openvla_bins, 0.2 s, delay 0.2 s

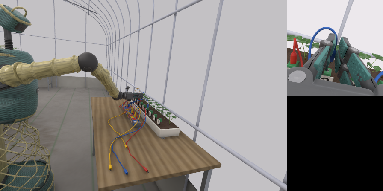R -26 1 1397, 93 1 36, 35 24 -91, 10. Base. Camera 498, 10 -97 -23

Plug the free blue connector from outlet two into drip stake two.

127 132 129 128 128 128 0 128 128 128
